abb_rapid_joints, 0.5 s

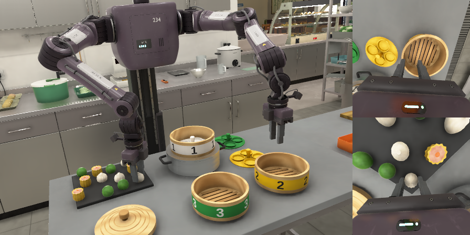R joints 80 37 -124 93 -50 -10 100, 425 -197 35, 0 0 -100, -71 71 0, 36. L joints 88 25 -121 50 -63 19 25, 618 277 143, 0 0 -100, 100 -10 0, 33. Torso joints 878. Base. Camera 1375 -390 584, -88 34 -33, 38 92 -8
T_ROB_R: MoveAbsJ [79.7,36.6,-124.0,92.6,-50.1,-10.0,100.1], vmax, fine, tool0;
T_ROB_R: g_MoveTo 36.3;
T_ROB_L: MoveAbsJ [88.4,24.7,-121.4,50.2,-63.0,18.7,25.0], vmax, fine, tool0;
T_ROB_L: g_MoveTo 32.6;
Set_torso [878.5];
Set_base [0.0,0.0,0.0];

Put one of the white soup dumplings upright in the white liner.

T_ROB_R: MoveAbsJ [85.1,40.1,-121.1,99.8,-56.5,-9.3,103.1], vmax, fine, tool0;
T_ROB_R: g_MoveTo 36.2;
